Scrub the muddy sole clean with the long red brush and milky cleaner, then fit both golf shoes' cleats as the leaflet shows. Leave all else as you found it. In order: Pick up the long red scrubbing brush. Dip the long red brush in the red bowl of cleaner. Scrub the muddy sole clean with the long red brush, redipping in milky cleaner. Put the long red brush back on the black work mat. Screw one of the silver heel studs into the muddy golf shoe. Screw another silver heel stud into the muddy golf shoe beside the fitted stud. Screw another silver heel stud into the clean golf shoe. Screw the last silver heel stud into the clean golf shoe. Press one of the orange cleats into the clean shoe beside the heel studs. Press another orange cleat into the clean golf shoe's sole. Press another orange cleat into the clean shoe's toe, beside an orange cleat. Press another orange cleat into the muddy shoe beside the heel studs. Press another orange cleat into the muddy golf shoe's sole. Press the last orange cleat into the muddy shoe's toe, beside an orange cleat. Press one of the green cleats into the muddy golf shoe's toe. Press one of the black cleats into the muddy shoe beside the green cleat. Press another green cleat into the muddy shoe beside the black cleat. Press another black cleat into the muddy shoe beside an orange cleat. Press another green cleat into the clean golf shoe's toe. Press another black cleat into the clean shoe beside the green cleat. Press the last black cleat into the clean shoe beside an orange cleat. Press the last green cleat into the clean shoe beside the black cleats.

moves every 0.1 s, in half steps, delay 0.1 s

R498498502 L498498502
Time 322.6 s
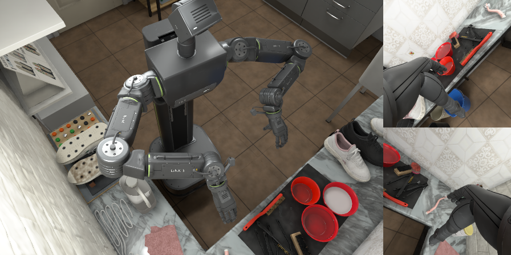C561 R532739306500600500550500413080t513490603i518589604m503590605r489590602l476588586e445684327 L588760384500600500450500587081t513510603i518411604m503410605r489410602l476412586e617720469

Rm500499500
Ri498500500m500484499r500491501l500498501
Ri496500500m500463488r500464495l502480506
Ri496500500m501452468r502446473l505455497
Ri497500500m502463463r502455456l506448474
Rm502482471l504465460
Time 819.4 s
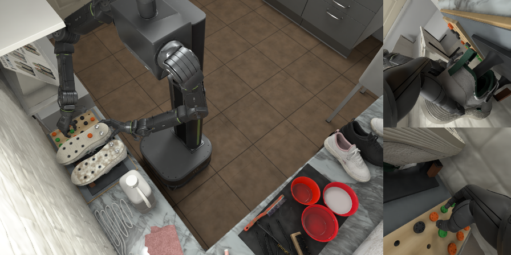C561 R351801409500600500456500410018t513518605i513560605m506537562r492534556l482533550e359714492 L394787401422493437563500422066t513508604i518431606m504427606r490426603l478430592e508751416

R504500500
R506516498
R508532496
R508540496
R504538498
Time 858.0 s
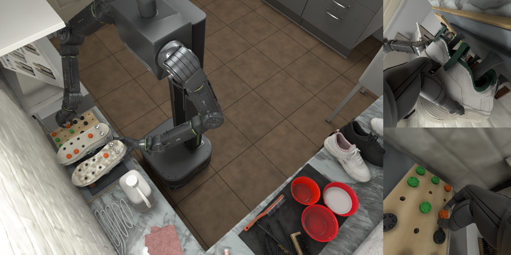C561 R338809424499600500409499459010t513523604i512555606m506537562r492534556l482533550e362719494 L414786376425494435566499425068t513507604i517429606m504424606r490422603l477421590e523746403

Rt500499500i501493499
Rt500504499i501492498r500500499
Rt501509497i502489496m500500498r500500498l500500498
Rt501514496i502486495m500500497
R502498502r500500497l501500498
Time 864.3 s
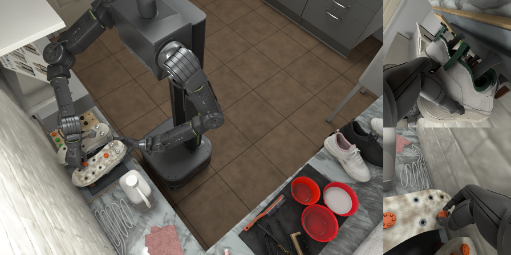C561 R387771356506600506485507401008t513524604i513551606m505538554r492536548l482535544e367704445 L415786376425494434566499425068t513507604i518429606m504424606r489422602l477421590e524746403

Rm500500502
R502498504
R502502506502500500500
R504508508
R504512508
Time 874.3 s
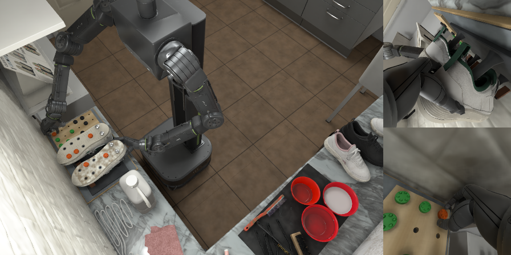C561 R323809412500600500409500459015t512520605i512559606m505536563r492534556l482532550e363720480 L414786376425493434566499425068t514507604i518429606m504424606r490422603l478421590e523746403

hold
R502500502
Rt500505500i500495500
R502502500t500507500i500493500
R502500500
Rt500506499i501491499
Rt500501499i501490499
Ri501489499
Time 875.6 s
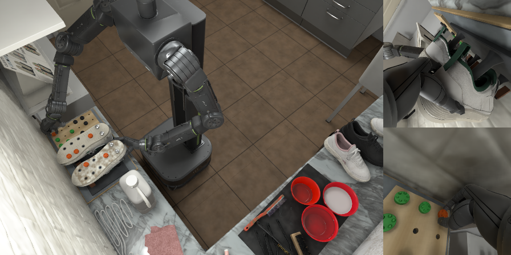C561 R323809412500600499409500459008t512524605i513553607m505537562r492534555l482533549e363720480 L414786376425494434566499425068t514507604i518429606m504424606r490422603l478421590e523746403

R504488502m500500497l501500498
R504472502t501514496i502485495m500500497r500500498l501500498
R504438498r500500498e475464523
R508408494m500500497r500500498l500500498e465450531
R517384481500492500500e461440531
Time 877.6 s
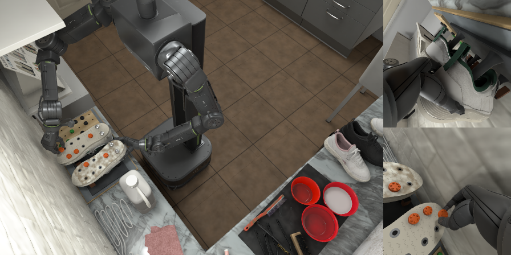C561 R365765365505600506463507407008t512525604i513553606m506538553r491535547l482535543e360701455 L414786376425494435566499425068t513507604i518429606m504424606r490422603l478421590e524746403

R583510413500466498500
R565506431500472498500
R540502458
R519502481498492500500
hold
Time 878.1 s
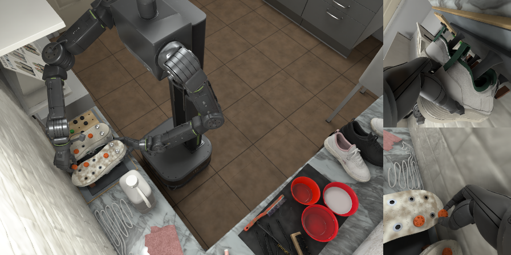C561 R380767350506600508484509402008t512525604i513553606m506538553r491535547l482535543e370702441 L415786376425494435566499425068t513507604i518429606m504423606r490422603l478421590e524746403

hold
R500498504
hold
hold
R502516506
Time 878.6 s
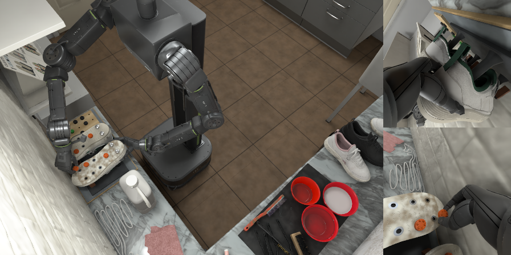C561 R380768349505600507484508402008t512525604i513553606m506538553r491535547l482535543e370702441 L415786376425494435566499425068t513507604i518429606m504424606r490422603l478421590e524746403

R504532508500498498500
R506540508
R504534506
R502526506
R502516504
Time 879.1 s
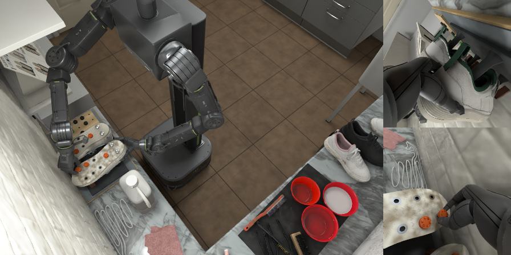C561 R381774350506600507485508401008t512525604i513553606m506538553r491535547l482535543e372706441 L415786376425494435566499425068t513507604i518429606m504424606r490422603l478421590e524746403

hold
hold
hold
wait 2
R500498502t501507498i501492498
R500496502t501500500i500499500
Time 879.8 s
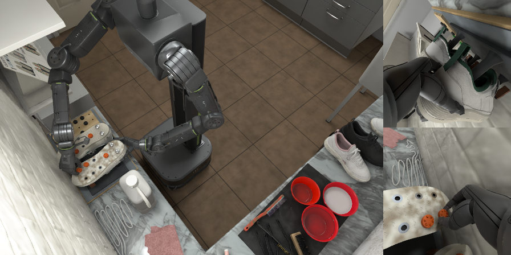C561 R381775350506600507485508401008t512525604i513553606m506538553r491535547l482535543e372706441 L415786376425494435566499425068t513507604i518429606m504424606r490422603l478421590e524746403

Rt500499500i500501500
Rt500499500i500502500
Rt500498500i500502500 Lt498469502l499502501
R500496502t500497500i500503500
R500482502t500493500i500507499m500499503r500499502l500500502
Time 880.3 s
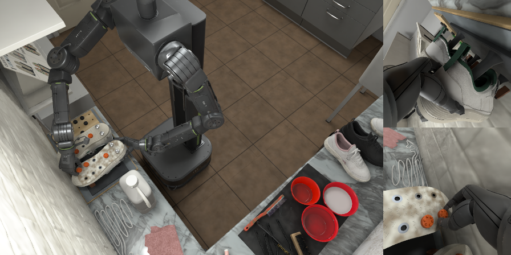C561 R381775350506600507485508401012t513522605i513556606m506538553r491535547l482535543e372706441 L415786376425494435566499425068t513507604i518429606m504424606r490422603l477421590e524746403

R500468504t500495500i500506499r500499505l500499503
R501468524t500498500i500504499m500498506l500499505
R504478542i500501500m500499506e465486535
R504494540i500499500m500500505r500500502
R503508526m500501503r500500502l500500501
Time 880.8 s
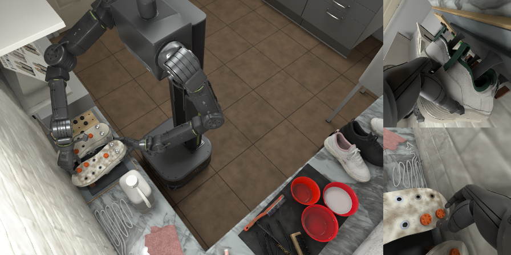C561 R381770354506600507485507401018t513518605i513562605m506536560r491534552l482534548e367704446 L415786376425493435566499425068t513506604i518429606m504424606r490422603l477421590e524746403

R502518512m500501502l500500501
R504522506r500500502
R504524506
R504528508l501500501 Lr501505500l501501500
R502528508
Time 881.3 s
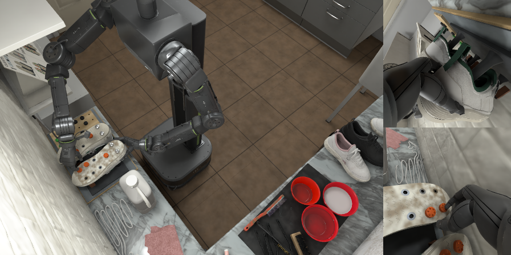C561 R381773356506600506485507401017t513518605i512560605m506537562r491534555l481534549e367705447 L415786377425494435566498425068t512507604i518429606m504423606r490421603l477421590e524746403

hold
R502524506i501502501l500499501
Ri501503501
hold
Ri501504502 Lt501469502i498518497l499503501
R502510506
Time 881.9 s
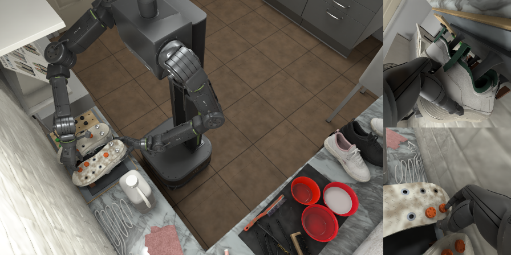C561 R381773356506600504485505401017t513518605i512559604m506537562r491534555l482533550e367706447 L415786377425494435566498425068t512507604i518429606m504424606r491422603l478420590e524746403

R500486502
R483470517504502500500i501504502
R456460546502508502500e458472548
R433460579500514502500i500499500e443470580
R422468603498516504500i499498499e442474600
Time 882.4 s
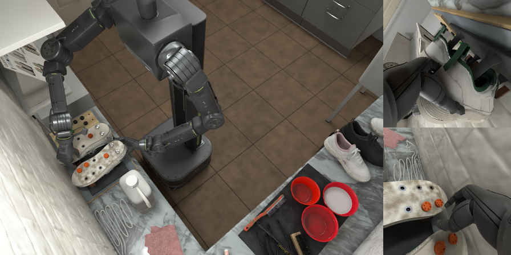C561 R376768362505600506481506402019t513518605i514563607m506537562r491534555l482533550e361702453 L415786376425493435566499425068t514507604i517429606m504424606r490423603l477422591e524746403

R416476611498516504500e448478610
R414480611498516504500i499499499e456480614
R414482611498518502500e464480613
R414484611496518502500e472478613
R418504605496518504500
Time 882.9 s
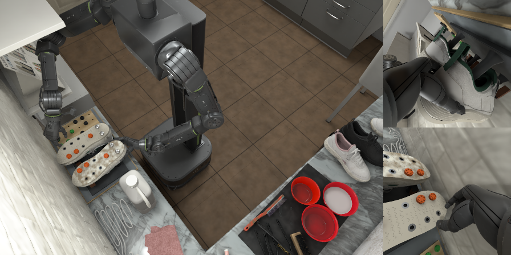C561 R358764385503600502469503405018t513518605i512561605m506537562r491534555l482533550e352698477 L415786376425493434566499425068t514507604i517429606m504425606r490423603l477423591e524746403

R426536595498516504500
R443576576498514502500
R460606552500512502500
R475626535498508502500
R485634525498508502500 Lt497468502i500517498r499504500l501500500
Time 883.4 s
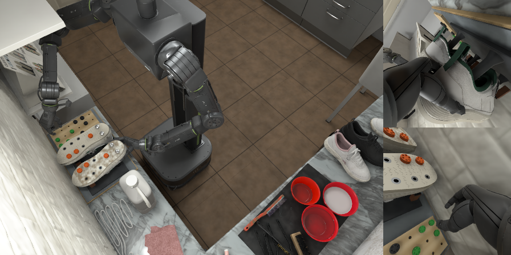C561 R345779399502600501460501408018t513518605i512561605m506537562r491534555l482533550e354704489 L414786376425493434566499425068t514507604i517429606m504425606r490423603l477423591e524746403

R487626523498508502500
R491606516e527554481
R494574512500504504500e521536483
R498540506
hold
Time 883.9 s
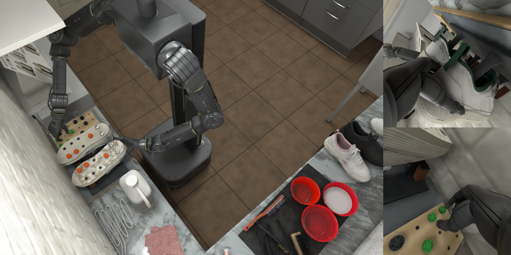C561 R343800403501600500456501410018t513518605i512561605m506537562r491534555l482533550e359714486 L414786376425494434566499425068t514507604i517429606m504424606r489423603l478422591e524746403

hold
hold
R504516496 Lt496468502r501505500
R508532492
R508542492
R506540496
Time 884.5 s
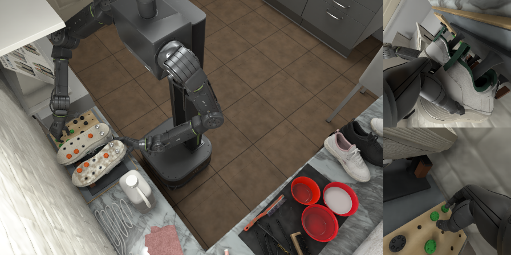C561 R344804402500600500456500410018t513518605i512561605m506537562r491534555l482533550e361717483 L414786376425494434566499425068t513507604i517429606m504424606r490423603l478422590e523746403

R504530498
R502522500
R502510500
Li500517498l499500500
R502500502
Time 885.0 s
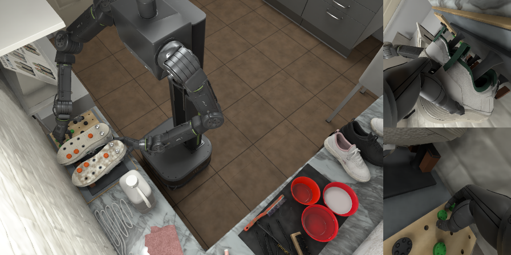C561 R344809401500600500456500410018t513518605i512561605m506537562r491534555l482533550e363720481 L414786376425494434566499425068t513507604i517429606m504424606r490423603l478422590e523746403

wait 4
R502500502
hold
hold
Rt500505500i500495500
hold
Rt500506500
Rt500506500i500494500
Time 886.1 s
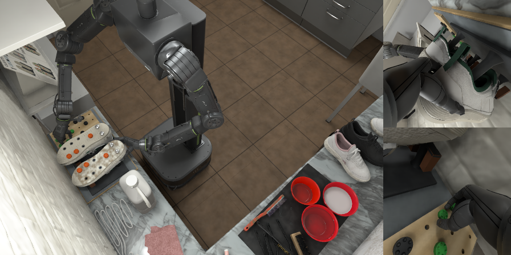C561 R344809402500600500456500410013t513521605i512558605m506537562r491534555l482533550e363720481 L414786376425494434566499425068t513507604i517429606m504424606r490423603l477421590e523746403

Ll501501500
Rt500506499i501495500
Rt500508499i501496500
Rt500507499i501495499
Rt501510497i501491497m500500498r500500499l501501498
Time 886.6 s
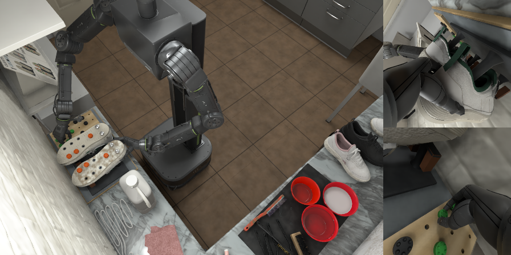C561 R344809402500600500456500410009t513524605i513554606m506537562r491534555l482533550e363720481 L414786376425493434566499425068t513507604i517429606m504424606r490423603l478422590e523746403

Rt501514495i502487495m500500497r500500497
R502494502
R502482502t501515496m500500497l501500498
R502454498m500500497r500500498l500500498
R504424494500498498500
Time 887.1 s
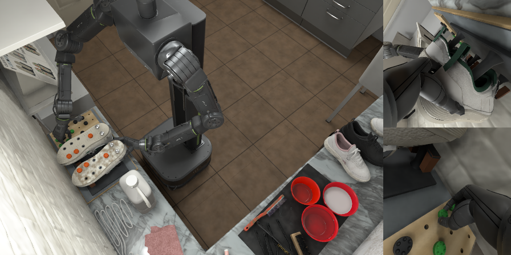C561 R344807402500600500456500410008t512525605i513553605m506537558r491534552l482533547e362719483 L414786376425493434566499425068t513507604i517429606m504424606r490423603l478422590e523746403

R506394492
R510376488502496498500i502487496m500500497r500500498l500500498e459428522
R511364486502496498500
R513360483502494498500
R519364477502494496500t502513496m500500498r500501498l500501498
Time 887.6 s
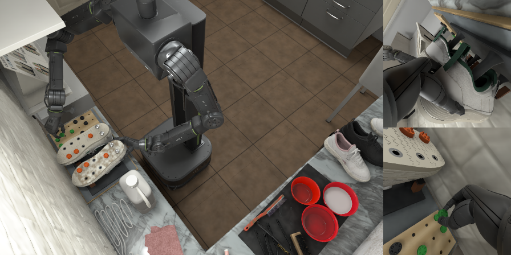C561 R345782399501600501458501409007t512525605i513554605m506537555r492534550l482534545e354705488 L414786376425493434566499425068t513507604i517429606m504424606r490423603l478422590e524746403

R527372467502494496500
R542398444504494496500e487456460
R561436420504494496500e497478426
R576472401504494498500m500501499r500501499l500501499e510500400
R584496391502494498500e522514387 Lt497468502i500517498l499500500
